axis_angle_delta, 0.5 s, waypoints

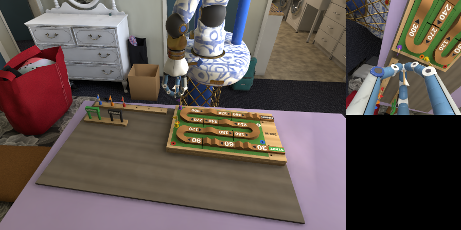R 336 -135 134, 1 -1 -100, 98 -18 1, 7, tips 0 -10 146, 10 6 146, -11 6 146. Base. Camera 1018 -97 594, -76 -5 -65, -7 100 0

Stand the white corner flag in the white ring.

position: 3.5 19.5 -0.2; rotation: 0.02 0.00 -1.00 34.6; gripper: 0.0; thumb: 0.0 0.7 -0.4; index: -0.9 -0.5 -0.5; middle: 0.8 -0.4 -0.4
base: 0.0 0.0 0.0
